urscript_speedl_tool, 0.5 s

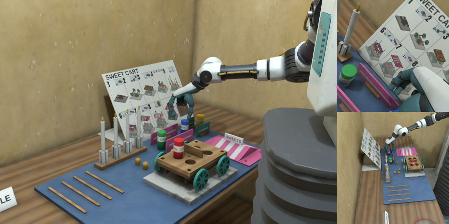R 67 493 1324, 0 100 -1, -90 0 44, 50, tips 15 14 125, 24 79 125, 6 80 125, -10 40 66, -21 40 59. Base. Camera 617, 1 34 94, 100 -3 0

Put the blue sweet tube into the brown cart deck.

speedl(in_tool([-0.071, 0.003, 0.005, 0.00, 0.00, 0.00]), a=5)
rq_move(123)
set_thumb([0.000, 0.000, 0.000])
set_index([0.000, 0.000, 0.000])
set_middle([0.000, 0.000, 0.000])
set_ring([0.000, 0.000, 0.000])
set_little([0.000, 0.000, 0.000])
set_base([0.000, 0.000, 0.000])
